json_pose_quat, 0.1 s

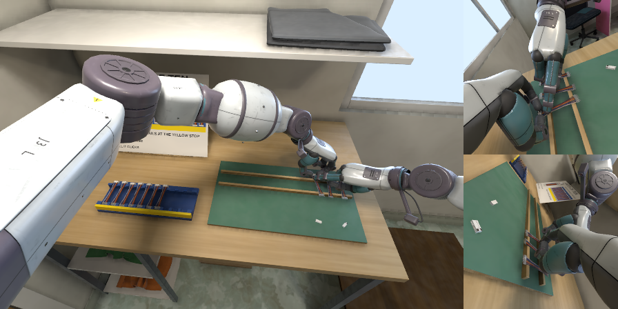R 659 -369 21, 46 3 -89, 39 89 23, 0, tips 44 96 117, 41 137 149, 8 49 80. L 700 -288 18, -5 0 -100, -14 99 1, 3, tips 25 -41 133, 27 -73 136, 9 -56 78. Base. Head 0 46. Camera 199 2 631, 70 0 -71, 0 -100 0
{"right": {"position": [0.659, -0.369, 0.021], "rotation": [0.230, 0.221, 0.945, 0.067], "gripper": 0.000, "thumb": [0.044, 0.096, 0.117], "index": [0.041, 0.137, 0.149], "middle": [0.008, 0.049, 0.080]}, "left": {"position": [0.700, -0.288, 0.018], "rotation": [0.025, 0.069, -0.997, -0.004], "gripper": 0.003, "thumb": [0.025, -0.041, 0.133], "index": [0.027, -0.073, 0.136], "middle": [0.009, -0.056, 0.078]}, "base": [0.000, 0.000, 0.000], "head": [-0.001, 0.798]}

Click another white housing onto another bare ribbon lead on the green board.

{"right": {"position": [0.658, -0.371, 0.004], "rotation": [0.214, 0.222, 0.950, 0.042], "thumb": [0.045, 0.096, 0.118], "index": [0.041, 0.113, 0.155]}, "left": {"position": [0.702, -0.289, 0.015], "rotation": [0.026, 0.070, -0.997, -0.005], "gripper": 0.000, "thumb": [0.025, -0.048, 0.131], "index": [0.028, -0.067, 0.133]}}
